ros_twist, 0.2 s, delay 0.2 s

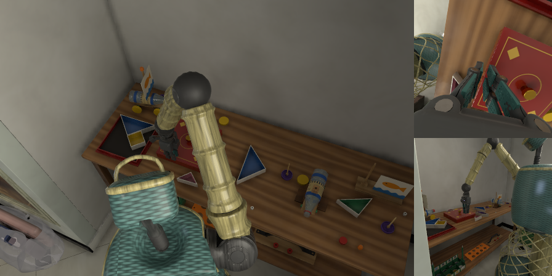R 618 26 840, -1 2 -100, 91 -42 -1, 12. Camera -337 -193 2309, 57 3 -82, -6 -100 -8

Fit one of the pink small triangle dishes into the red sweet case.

twist: {linear: {x: -0.191, y: -0.130, z: -0.033}, angular: {x: -0.01, y: -0.01, z: 0.02}}
gripper: {position: 0.012}
